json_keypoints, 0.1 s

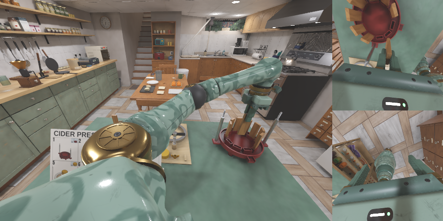R 298 -395 270, 0 1 -100, -57 -82 -1, 110. L 584 394 245, -2 -1 -100, -38 -93 2, 11. Base. Head 72 31. Camera 92 86 554, 27 81 -51, 95 -31 0
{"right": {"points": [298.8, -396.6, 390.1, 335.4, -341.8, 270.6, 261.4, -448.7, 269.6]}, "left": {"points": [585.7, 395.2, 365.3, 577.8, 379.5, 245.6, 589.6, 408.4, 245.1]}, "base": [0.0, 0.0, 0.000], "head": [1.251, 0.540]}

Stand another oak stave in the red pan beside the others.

{"right": {"points": [298.5, -396.8, 390.1, 335.1, -341.8, 270.6, 261.1, -448.7, 269.5]}, "left": {"points": [627.2, 364.9, 337.6, 623.1, 355.1, 217.6, 630.7, 373.8, 217.5]}, "base": [-0.3, 0.1, 0.000]}
